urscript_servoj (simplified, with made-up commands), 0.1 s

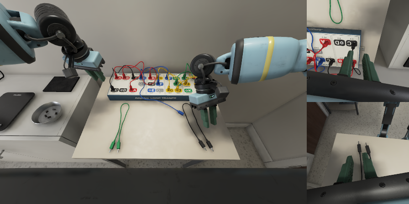R joints 135 33 -118 104 -54 98 -138, 373 -209 895, -61 -23 -76, -35 94 -1, 22. L joints 139 47 -106 104 -86 77 -134, 551 230 956, 21 -4 -98, 19 98 0, 22. Torso joints 371. Base. Head 0 54. Camera 200 0 1263, 59 0 -81, 0 -100 0
right: servoj([2.3507, 0.5752, -2.0641, 1.8152, -0.9422, 1.7114, -2.4033])
right: rq_move(205)
left: servoj([2.4263, 0.8146, -1.8440, 1.8193, -1.5049, 1.3379, -2.3452])
left: rq_move(205)
set_torso([0.371])
set_base([0.000, 0.000, 0.0000])
set_head([0.0005, 0.9415])

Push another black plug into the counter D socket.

right: servoj([2.2531, 0.4533, -2.0753, 1.7550, -0.9259, 1.7235, -2.4069])
left: servoj([2.4532, 0.8800, -1.8575, 1.8534, -1.3805, 1.4728, -2.3707])
set_torso([0.372])
